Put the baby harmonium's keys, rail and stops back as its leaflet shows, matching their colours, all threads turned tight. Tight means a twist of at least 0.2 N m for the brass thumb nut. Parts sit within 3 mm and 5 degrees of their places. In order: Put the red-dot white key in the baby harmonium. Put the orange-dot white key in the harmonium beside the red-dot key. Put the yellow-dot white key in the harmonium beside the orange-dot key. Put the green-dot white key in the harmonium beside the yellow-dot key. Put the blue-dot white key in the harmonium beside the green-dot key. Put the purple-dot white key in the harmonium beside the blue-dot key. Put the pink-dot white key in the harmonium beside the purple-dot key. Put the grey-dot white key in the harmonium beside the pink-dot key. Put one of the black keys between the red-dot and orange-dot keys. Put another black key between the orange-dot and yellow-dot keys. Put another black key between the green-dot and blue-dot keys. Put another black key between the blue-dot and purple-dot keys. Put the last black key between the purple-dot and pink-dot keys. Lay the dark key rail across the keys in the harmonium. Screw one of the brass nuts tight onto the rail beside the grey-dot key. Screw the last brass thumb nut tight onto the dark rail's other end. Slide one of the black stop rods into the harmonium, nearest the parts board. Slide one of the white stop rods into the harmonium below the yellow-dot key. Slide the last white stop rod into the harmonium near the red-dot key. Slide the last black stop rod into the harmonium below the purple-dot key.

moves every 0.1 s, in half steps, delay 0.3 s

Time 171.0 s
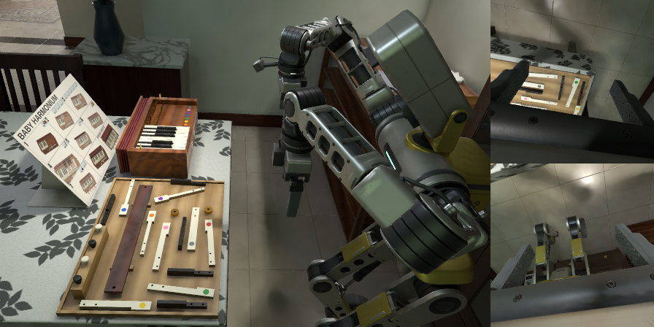C537 R535626472500600500503500600110e576583530 L531630396500600500498500400110e564588333

hold
B500500497
B500500491
B500500482
B500500473
R501500502 B500500464
L500500503 B500500455
B500500448
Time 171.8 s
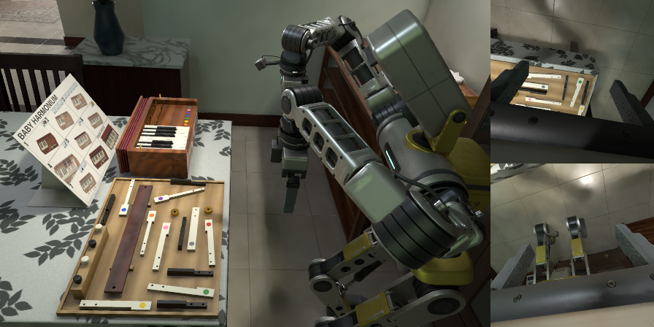C537 R536626475500600500506500600110e579583531 L529630399500600500494500400110e561588335

B500500442
B500500436
R501500502 B500500431
B500500427
B500500423
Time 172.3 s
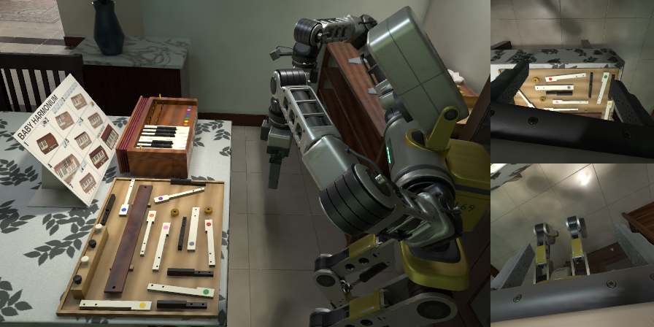C537 R547626492500600500526500597110e598583538 L526630419500600500474500403110e545588348

B500500421
B500500421
B500500421
B500500422
B500500424
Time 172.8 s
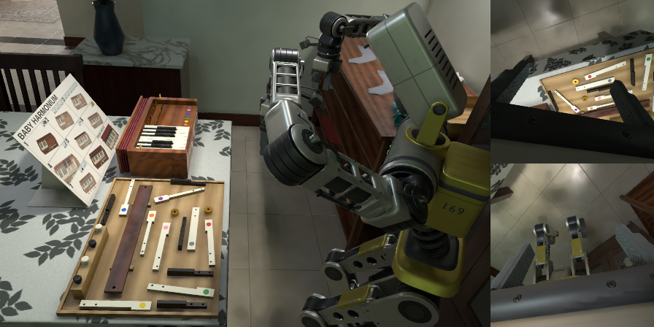C537 R569626512500600500553500585110e631583542 L527630449500600500448500415110e526588375

B500500427
B500500431
B500500437
B500500443
B500500450
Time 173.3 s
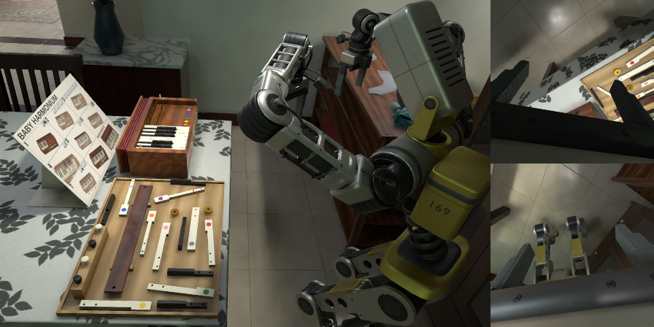C537 R596626525500600500575500566110e664583535 L537630477500600500425500434110e514588407

B500500457
B500500465
R497500500 B500500474
L499500498 B500500483
R497500500 B500500492
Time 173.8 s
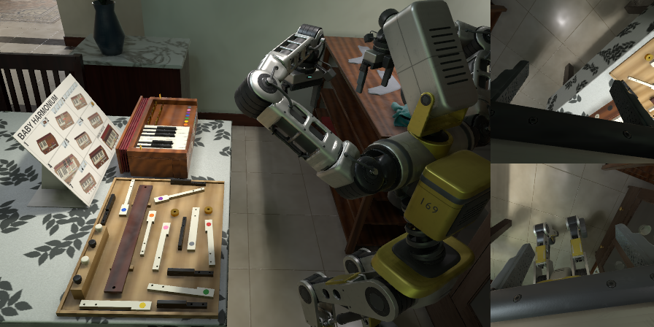C537 R615626529500600500587500550110e685583525 L548630493500600500413500450110e512588431

B503500498
B511500500
B521500500
B530500500
B539500501
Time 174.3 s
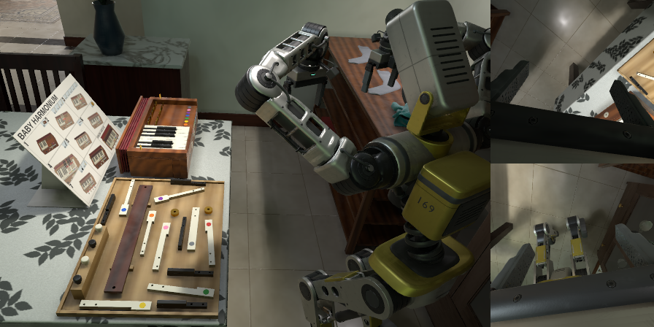C537 R619626530500600500589500546110e690583522 L551630497500600500411500454110e512588437

B546500501
B553500500
B558500500
B563500501
B566500501
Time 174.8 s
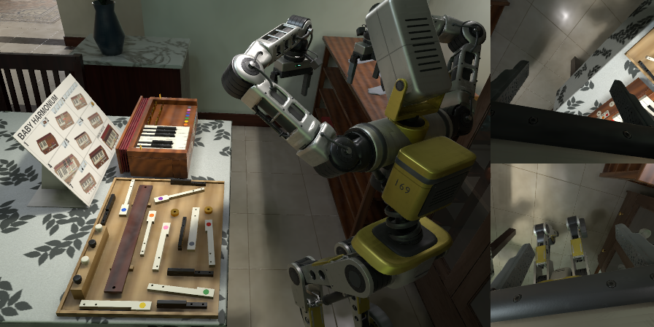C537 R609626548500600500589500546110e682583538 L541630515500600500411500454110e504588453

B567500501
B566500501
B565500501
B562500501
B558500501
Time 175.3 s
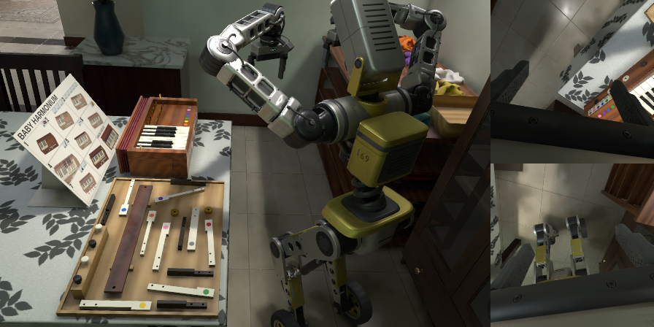C537 R592626580500600500588500547110e665583569 L524630547500600500412500453110e487588484

B553500500
B546500500
B538500501
B530500501
B521500500
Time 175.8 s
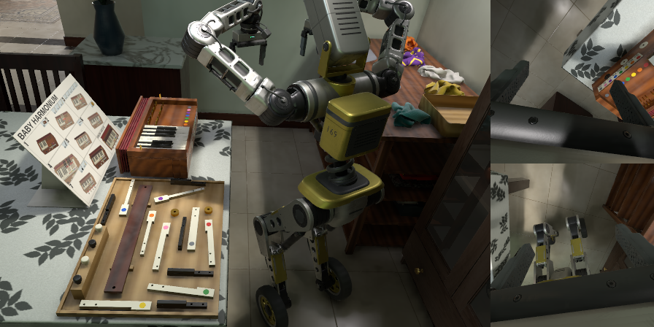C537 R577626609500600500588500547110e649583599 L509630575500600500412500453110e472588513

B511500500
B503500503
L500498497 B500500512
B500500525
L497500500 B500500539
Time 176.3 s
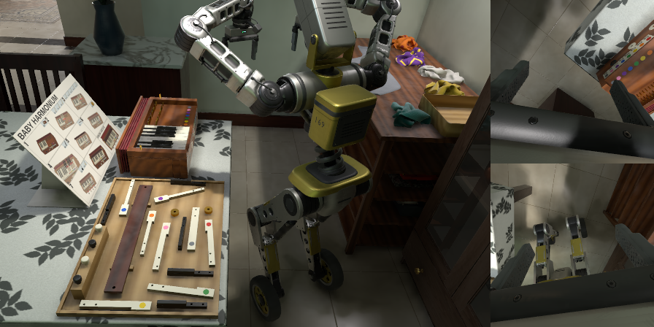C537 R571626620500600500588500547110e642583612 L503630586500600500412500453110e465588526

R497500500 B500500550
B501500560
L499500498 B501500567
B500500571
B500500571
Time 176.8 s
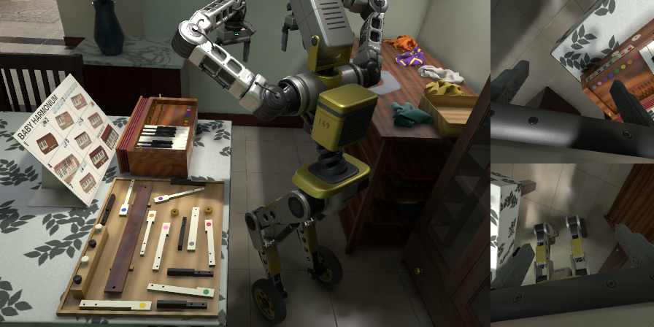C537 R557626617500600500581500559110e631583619 L495630575500600500419500441110e464588513

B500500569
B500500565
B500500558
R500500500 B500500548
L501500502 B500500536
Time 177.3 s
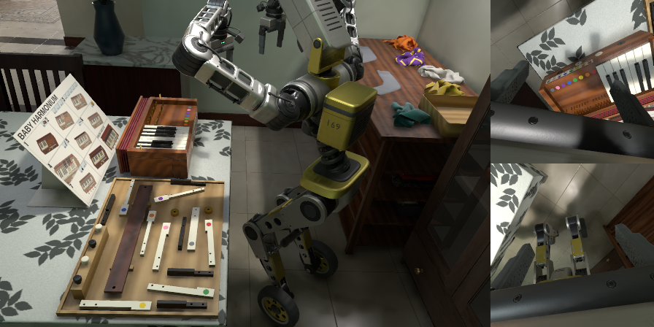C537 R531626608500600500562500578110e602583629 L482630550500600500438500422110e470588483

B500500522
R501500502 B500500509
L500500503
hold
hold
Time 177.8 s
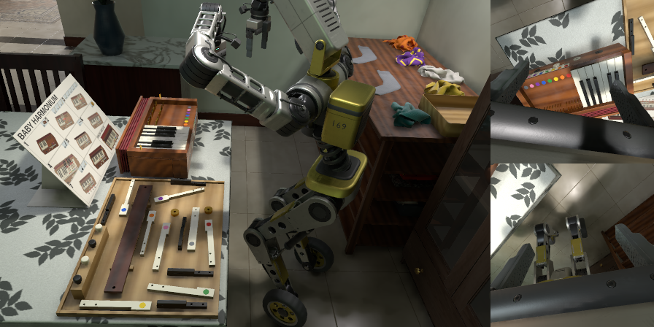C537 R519626600500600500551500586110e584583631 L479630536500600500450500414110e477588465

hold
L481506474500492500460
L462512444500480500460
L452518424500458500460
L454520420500438500460e512524425
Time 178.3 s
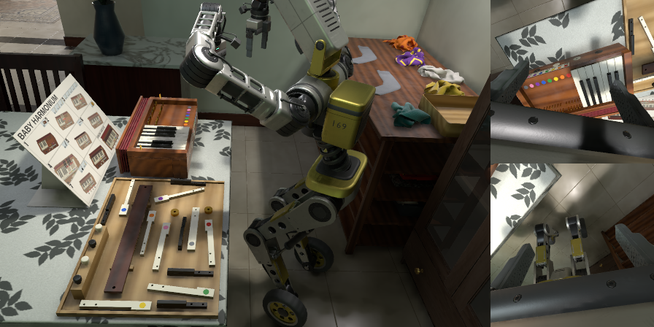C537 R519626601500600500551500586110e583583632 L478630534500600500452500413092e477589463

L462520427500426500471e518518433
L472518434500424500500
L477516440498424501500
L480516442498422501500
L483516443500422500500
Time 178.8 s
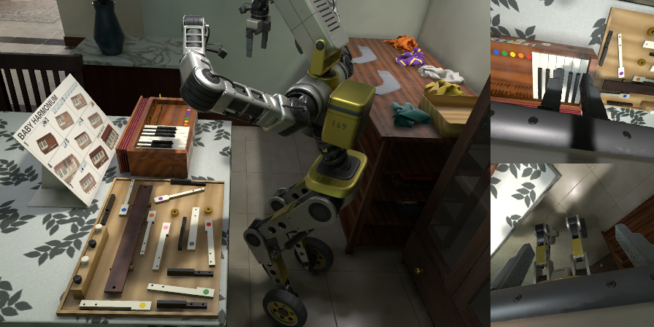C537 R519626601500600500551500586110e583583632 L467635516500600501500501400023e480594447

L485518442500424500500
L487518441500424500500e523526456
L489518441499422498500e524526458
L492518441499422498500e522534459
L492520441500424500500e524540458
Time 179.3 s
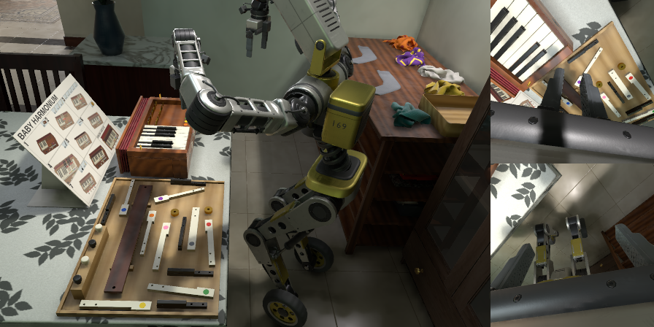C537 R519626601500600500551500586110e583583632 L462640499500600500568500426023e484602434

L494520440498424501500
L497522441498424501500
L499522441500424500500
L502522442500422500500
L505522442499422498500
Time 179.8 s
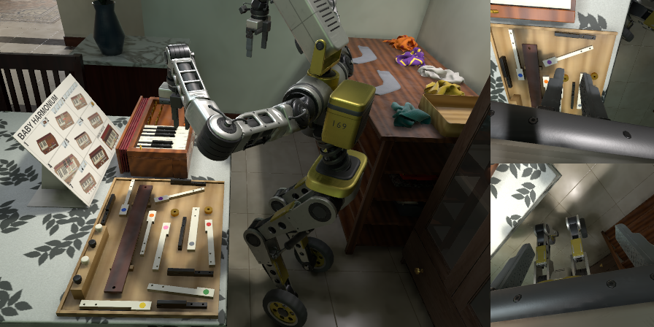C537 R519626601500600500551500586110e583583632 L461646481500600500600500499023e493615421

L506522444499428498500
L505516459500446500500
L504510475498466501500
Re500500500 L504508482498474501500e516504491
L503508483500476500500e516500488
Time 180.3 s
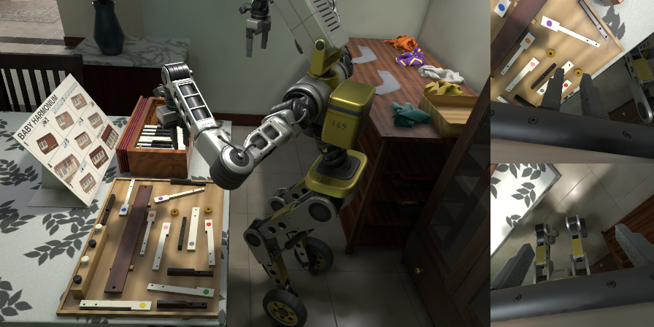C537 R519626601500600500551500586110e583583632 L462651467500600501581499559023e499627415

L503508480500474500500e517504490
L503508480500474500500e514506492
L506514471500460500500e525512487
L511522455500440500500e542518479
L516526447500426500500e556512474
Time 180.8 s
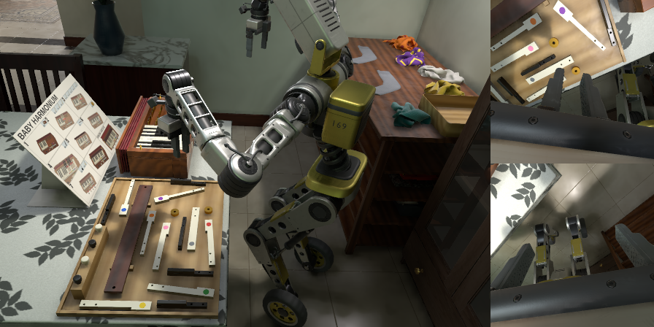C537 R519626601500600500551500586110e583583632 L463654462500600500563500577023e504630412

L518526447500424500500e561498475
L520526449500424500500e565484477
L521528448500422500500e574472479
Re501492502 L521530448500424500500e574458483
L524530451500424500500e567460491
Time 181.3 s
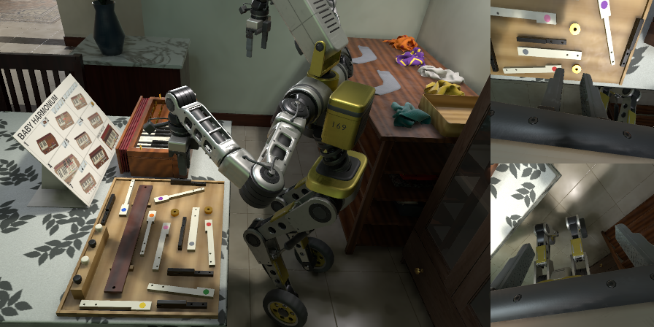C537 R519626601500600500551500586110e583583631 L467660449500600500506500600023e516632406

L525532452500424500500e562476494
L526532454500424500500e559488497
L529534454500422500500e556496499
L529536454500422500500e548502502
L530540456500424500500
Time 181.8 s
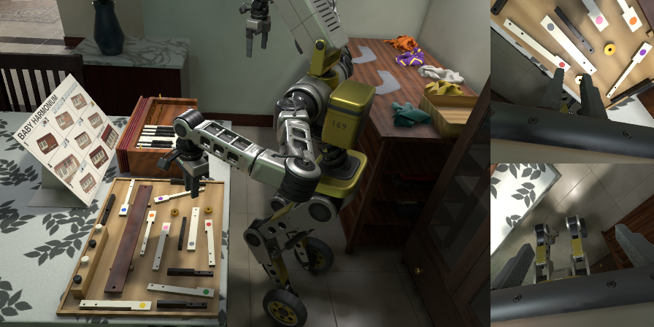C537 R519626601500600500551500586110e584583631 L473669435500600500437500578023e536624403

L533546456500424500500
L537562456500430500500
L540580456500438500500e547508508
L530580466500458500500e526518506
L514570485500480500500e506514501
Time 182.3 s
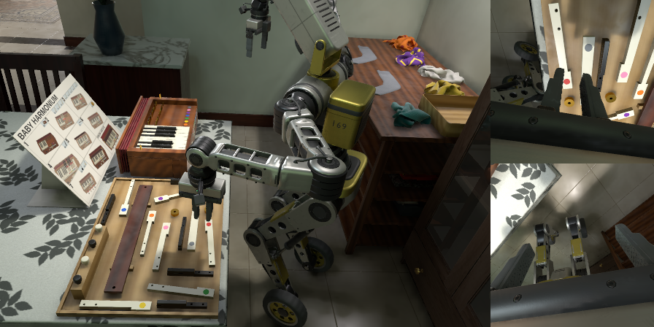C537 R519626601500600500551500586110e584583631 L482680423500600500401500515023e551623404

L505544496e497508500
hold
L500500500
hold
hold
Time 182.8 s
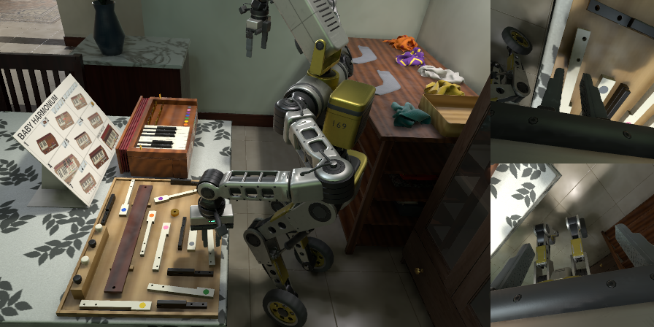C537 R519626601500600500551500586110e584582631 L488698417500600500401500488023e557625405

L498510501
L498522501
L497522500
L497516500
L500510500
L502504499500500500477
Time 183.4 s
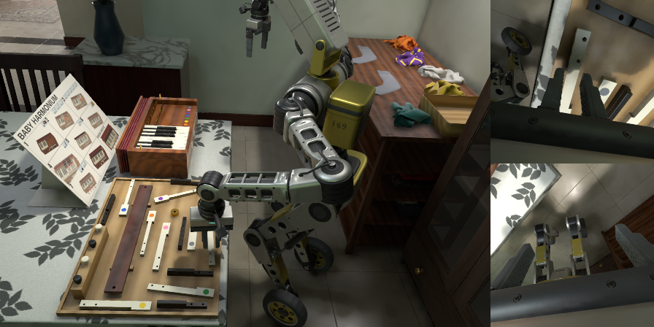C537 R519626601500600500551500586110e584583631 L487700417500600500401500488023e556626405

L500500500
hold
hold
hold
L501478502
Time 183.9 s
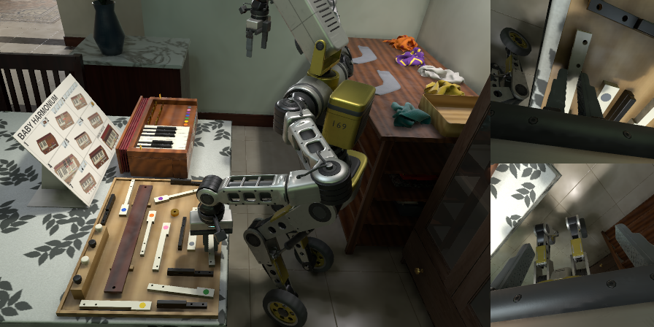C537 R519626601500600500551500586110e584583631 L487702417500600500401500488015e555626404

L500450503e510496503
L493428517500504500500e501492502
L483418542500512500500e482488499
L473420564499520498500e460492492
L464426583502530499500
